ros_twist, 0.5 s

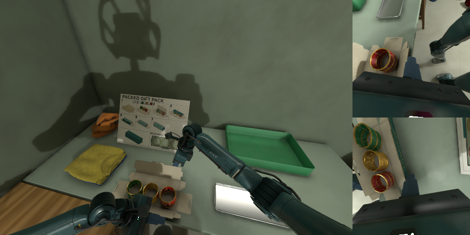R 493 -31 63, -6 34 -94, 94 -30 -17, 0. L 298 31 44, 4 -71 -71, -89 30 -34, 0. Base. Head -5 34. Camera 117 -7 598, 82 -7 -57, -8 -100 0

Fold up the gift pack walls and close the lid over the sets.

right_twist: {linear: {x: -0.033, y: 0.027, z: 0.029}, angular: {x: 0.35, y: 0.06, z: 0.01}}
right_gripper: {position: 0.045}
left_twist: {linear: {x: 0.001, y: 0.000, z: -0.002}, angular: {x: -0.06, y: -0.11, z: 0.07}}
left_gripper: {position: 0.000}
cmd_vel: {linear: {x: 0.000, y: 0.000}, angular: {z: 0.000}}
head: {pan: 0.00, tilt: 0.00}
